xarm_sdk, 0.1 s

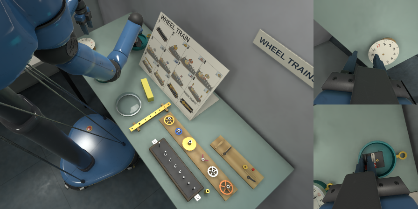R 576 29 52, 16 41 -90, 93 -36 0, 12. L 461 264 83, 1 0 -100, -93 -37 0, 50. Base. Camera -69 -659 955, 37 29 -88, 60 -80 -1
right.set_servo_cartesian([576.2, 28.5, 52.1, 179.8, -26.2, 68.8])
right.set_gripper_position(107)
left.set_servo_cartesian([461.2, 264.3, 82.9, -179.7, -0.2, -68.3])
left.set_gripper_position(450)
base.move(0.0, 0.0, 0.0)

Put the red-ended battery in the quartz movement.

right.set_servo_cartesian([575.8, 28.3, 51.8, 179.9, -26.1, 68.6])
right.set_gripper_position(0)
left.set_servo_cartesian([442.7, 297.5, 82.5, -179.7, -0.2, -73.8])
base.move(0.1, 0.0, 0.0)
